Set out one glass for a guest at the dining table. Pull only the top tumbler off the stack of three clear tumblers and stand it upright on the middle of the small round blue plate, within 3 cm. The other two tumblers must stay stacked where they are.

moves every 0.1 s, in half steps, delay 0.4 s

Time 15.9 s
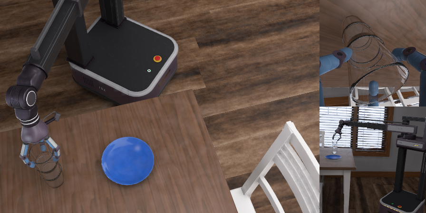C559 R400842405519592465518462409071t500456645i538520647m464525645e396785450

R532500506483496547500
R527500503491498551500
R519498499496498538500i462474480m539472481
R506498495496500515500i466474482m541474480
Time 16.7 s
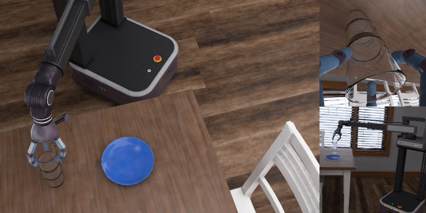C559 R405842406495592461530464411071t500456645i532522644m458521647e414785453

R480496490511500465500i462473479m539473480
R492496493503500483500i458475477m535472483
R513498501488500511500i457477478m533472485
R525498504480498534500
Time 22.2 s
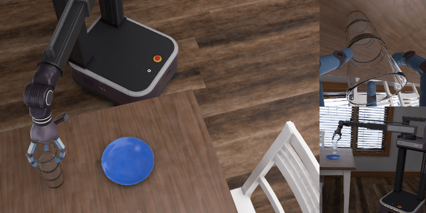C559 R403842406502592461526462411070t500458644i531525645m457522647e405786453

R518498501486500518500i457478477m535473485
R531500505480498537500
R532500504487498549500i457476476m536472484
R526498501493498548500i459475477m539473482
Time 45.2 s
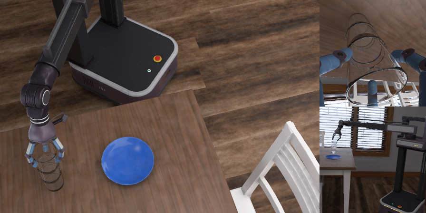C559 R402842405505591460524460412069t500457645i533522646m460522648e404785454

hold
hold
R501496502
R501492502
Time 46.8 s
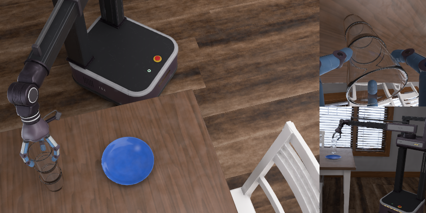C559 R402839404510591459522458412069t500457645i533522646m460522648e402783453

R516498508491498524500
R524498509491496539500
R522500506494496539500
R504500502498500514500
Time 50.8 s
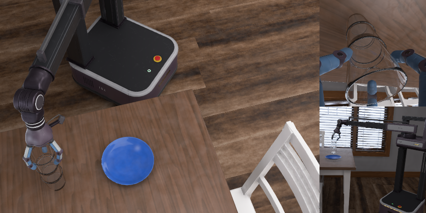C559 R404841403499594465527467410069t500457645i532523646m459522648e410783448

R514498505492498516500
R524498509490496537500
R522498506494496539500
R506500501498500514500
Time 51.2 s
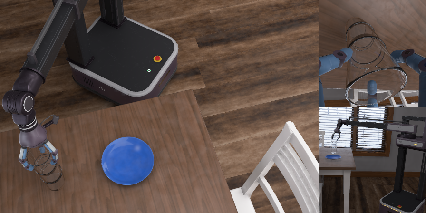C559 R400841402517594469519467408069t500457645i532523646m459522648e398783445

R487498499500502483500
R475498496506504461500
R479496495512502462500
R496498498503500488500
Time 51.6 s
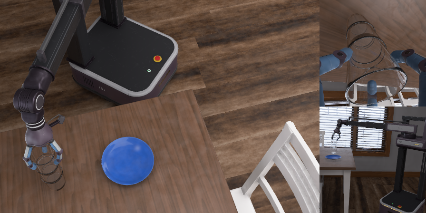C559 R404841403499594465527467410069t500457645i532523646m459522648e410783448

R514498505492498516500
R523498511490498537500
R522498506494498539500
R506500501498500514500i463473478m540480484
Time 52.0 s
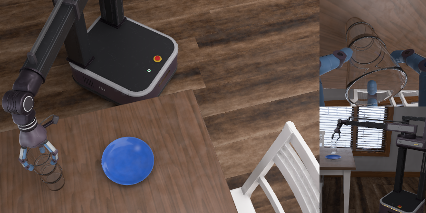C559 R401841402517594469519466408069t500457645i532523646m459522648e398783445

R489498498499500486500
R484496499499502478500
R493496500499500486500
hold
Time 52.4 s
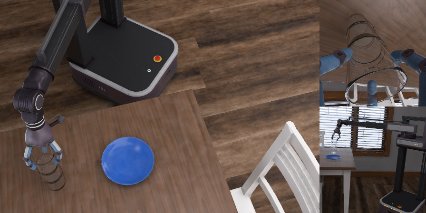C559 R404841403499594466527467410069t500457645i532523646m459522648e410783448

R501498502
hold
hold
R501504502e501508504
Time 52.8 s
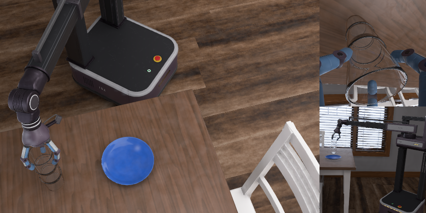C559 R402841403509593466523464409069t500457645i532522646m460522648e403783448

R501510502i463474479e500514503
R501512502e501516502
Re500510500
hold
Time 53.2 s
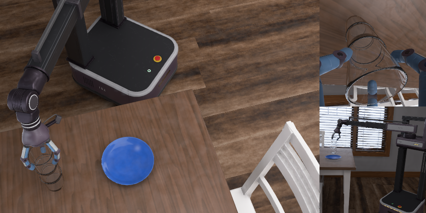C559 R402841402509593465523464409069t500457645i532522646m460522648e403783448

hold
R496500498505500489500
R490500497507502480500
R485500493513502473500i464474479m539478483
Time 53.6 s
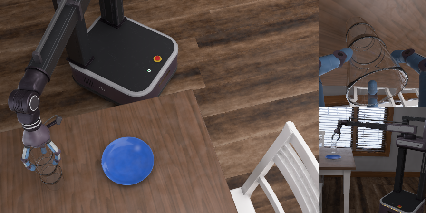C559 R402842403509593465523464410069t500458645i532522646m460522648e404785448

R486500495516502474500
R490500497514502482500
R497500500507500492500i462476479m536478485
R512500506493498515500
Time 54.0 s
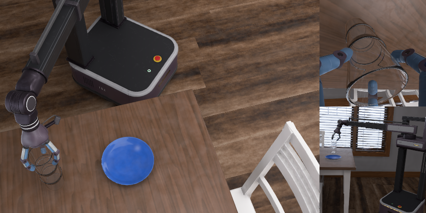C559 R401842402517593468519465408069t500458645i533522646m461523647e398785446

R523500508483496535500t501533488m535477486
R531502509488496551500t501533488i460475477
R529502506497494554500
R518502501502496540500
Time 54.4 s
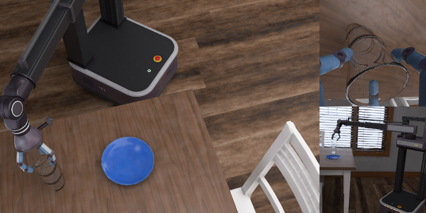C559 R400842402522593472516468407069t500458645i534521646m462523646e395785444

R507502500502498516500i464473480m541479484
R489502498499502486500i467473481m542481484
R475500496499504461500
R468500494509506449500i468472482m543481484
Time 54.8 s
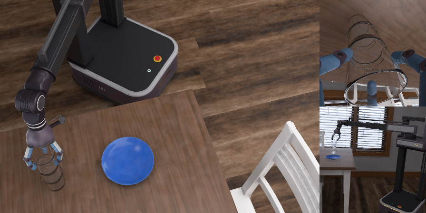C559 R405842403494594466530469410069t500458645i529524644m457520647e414785448

R471500491518506447500
R482498493517504465500
R492500496508500487500i463474479m538478485
R510500503493498515500i463475480
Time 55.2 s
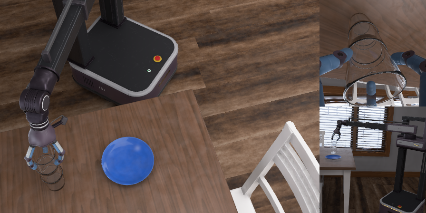C559 R402842403506594466524465409069t500458645i531523645m458522647e402785447

R523500508483496535500
R530502510487494549500i460475478
R529502506497494554500
R520502500502496540500
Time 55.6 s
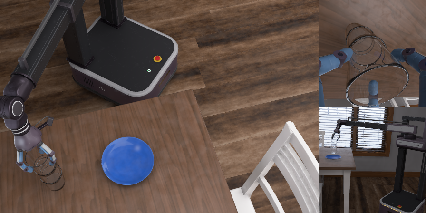C559 R400842402520594471517467407069t500458645i534522646m461523646e395785444

R509502499500498517500
R486502498499502486500i466472481m542480484
R475500496499504461500
R469500491509506449500
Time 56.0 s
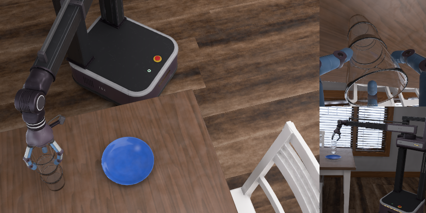C559 R404842403496594466529469410069t500458645i530524644m458521647e414785448

R472500488518506450500
R481498491517504465500
R492500496507500485500
R509500506492498513500i463474480m537478486
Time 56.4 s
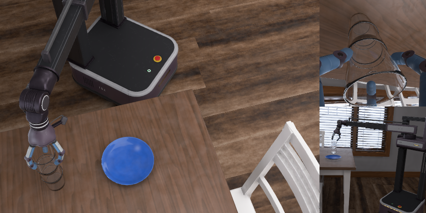C559 R402842403510594467522465409069t500458645i532523645m460522647e402785447

R523500508483496535500
R530502508488494551500i461474478
R528502504496494555500
R520502500501496539500
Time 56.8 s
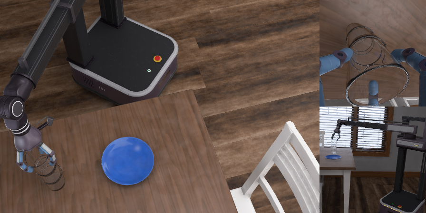C559 R400842402522593472516468407069t500458645i534522646m462523646e395785444

hold
R489502498499502486500i466472481m542480484
R475500496499504461500
R467500492508506447500i468473483m542481484
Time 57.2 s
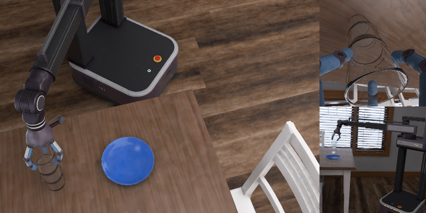C559 R404842403496594466529469410069t500458645i530523644m458522647e414785448

R470500490518506450500i465472480
R481498491517504465500
R492500496508500487500i462474479m537478486
R511500505492498513500i463476480m536477486
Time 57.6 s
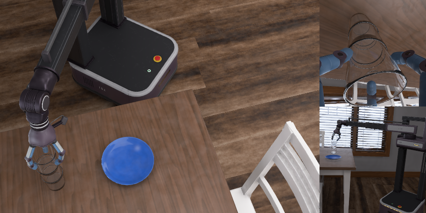C559 R402842403506594466524466409069t500458645i532523645m459522647e402785447

R523500508482496536500
R531502509485494551500i460475477
R528502504496494555500
R520502500501496539500
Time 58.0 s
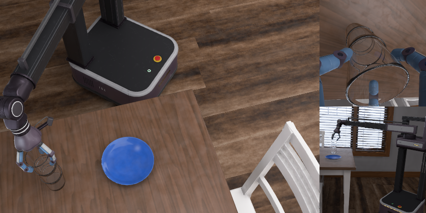C559 R400842402522594472516469406069t500458645i534521646m462524646e395785444

R506502498502500516500i464473480m540479485
R486502498499502486500
R475500496499504461500i467472482m543481484
R469500491507506448500
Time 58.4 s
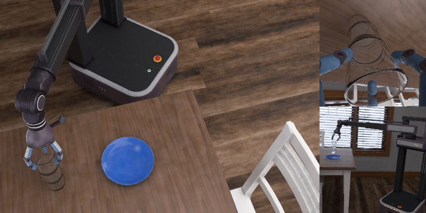C559 R405842403495594466529469410069t500458645i530523644m458521647e414785448

R472498488517506448500i465472480
R481498491517502465500i463473478m539478484
R492500496507500485500
R509500506492498513500i463476480m536477485
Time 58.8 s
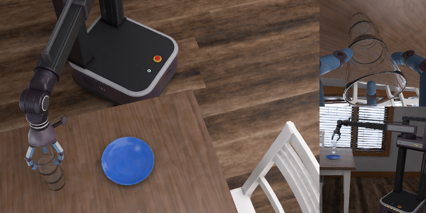C559 R402842403506594466524466409069t500458645i531523645m459522647e403785447

R523500508483498535500
R530502508488494551500i461475479m536477486
R528502504496494555500i461474478
R520500500501496539500
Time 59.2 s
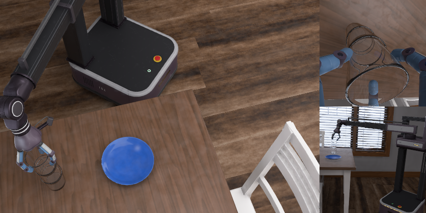C559 R400842402522593472516468407069t500458645i534521646m462523647e395785444

R507500500500498517500m540479484
R486502498499502486500i466473481
R475500496499504461500
R469500491508506447500i467473482
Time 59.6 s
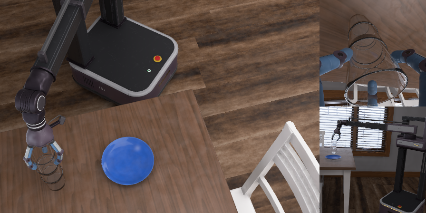C559 R404842403495594466529469409069t500458645i530523644m458521647e414785448

R472498488517506448500i465472480m541480483
R480498493517504465500
Ri462474479m538478485
R498498501i462476480m536477486
